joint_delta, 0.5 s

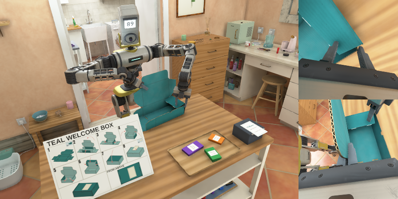R joints 100 60 -97 127 117 -47 146, 349 -67 205, 2 71 -70, 100 1 4, 3. L joints 100 24 -114 81 108 -75 1, 488 117 80, -10 -2 -100, 76 64 -9, 51. Torso joints 435. Base. Camera 1406 -639 800, -76 42 -49, 52 85 -6

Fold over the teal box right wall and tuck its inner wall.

R502505487507459520526498 L490528510524484510411499 T499 B500500500
